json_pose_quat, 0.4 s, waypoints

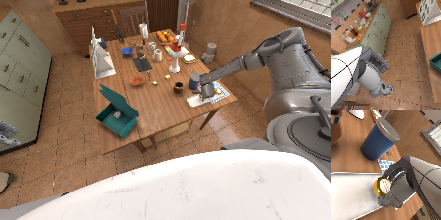R 587 -459 42, -1 -15 -99, 85 -52 7, 49, tips 13 17 134, 25 83 135, 7 82 135, -11 47 60. L 362 439 387, 0 -1 -100, -77 -64 0, 43, tips 14 -21 134, 25 -80 135, 7 -80 135, -11 -81 132. Base. Head -15 58. Camera 122 -18 746, 51 -14 -85, -26 -97 0
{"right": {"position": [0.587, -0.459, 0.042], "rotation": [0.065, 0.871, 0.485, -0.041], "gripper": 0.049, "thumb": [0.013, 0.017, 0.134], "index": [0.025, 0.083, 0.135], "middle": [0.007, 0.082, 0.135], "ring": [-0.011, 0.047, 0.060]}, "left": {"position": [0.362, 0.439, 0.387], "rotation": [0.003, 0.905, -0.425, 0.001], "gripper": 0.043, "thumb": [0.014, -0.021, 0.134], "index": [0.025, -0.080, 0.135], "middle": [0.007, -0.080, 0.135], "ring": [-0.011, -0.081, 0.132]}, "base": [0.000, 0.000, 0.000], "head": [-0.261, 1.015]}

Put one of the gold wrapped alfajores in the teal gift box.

{"right": {"position": [0.566, -0.396, 0.100], "rotation": [0.067, 0.868, 0.490, -0.042], "gripper": 0.034, "thumb": [0.014, 0.033, 0.131], "index": [0.025, 0.075, 0.135], "middle": [0.006, 0.075, 0.133], "ring": [-0.011, 0.046, 0.061]}, "left": {"position": [0.361, 0.439, 0.387], "rotation": [0.002, 0.905, -0.425, 0.002], "index": [0.025, -0.082, 0.135], "middle": [0.006, -0.081, 0.135]}, "base": [0.000, -0.001, 0.001], "head": [-0.248, 1.008]}
